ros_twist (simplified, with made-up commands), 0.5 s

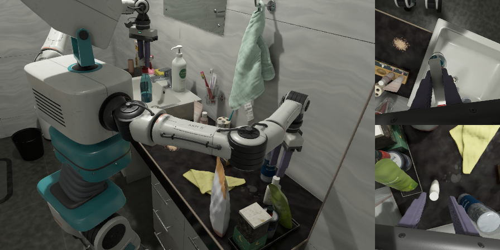R 429 -539 168, -1 2 -100, 68 73 0, 52. L 488 200 354, -1 0 -100, -19 98 0, 21. Base. Camera -342 -742 778, 67 53 -52, 64 -77 3

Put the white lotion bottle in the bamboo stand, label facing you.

right_twist: {linear: {x: -0.004, y: -0.016, z: -0.017}, angular: {x: -0.02, y: -0.01, z: 0.05}}
right_gripper: {position: 0.052}
left_twist: {linear: {x: 0.000, y: 0.000, z: 0.000}, angular: {x: 0.00, y: 0.00, z: 0.00}}
left_gripper: {position: 0.017}
cmd_vel: {linear: {x: 0.000, y: 0.000}, angular: {z: 0.000}}
